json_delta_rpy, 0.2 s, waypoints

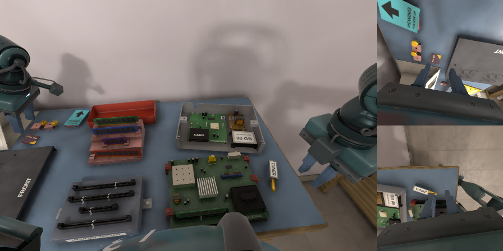R 354 -187 112, 0 0 -100, -85 -53 0, 24. L 357 565 97, -13 36 -92, -95 -33 1, 46. Base. Camera 109 19 436, 70 17 -69, 23 -97 0

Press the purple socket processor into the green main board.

{"right": {"position": {"x": 0.1, "y": 0.0, "z": -0.1}}, "left": {"position": {"x": 0.2, "y": 37.7, "z": -22.2}, "rotation": {"roll": 2.1, "pitch": 0.0, "yaw": 0.5}}}
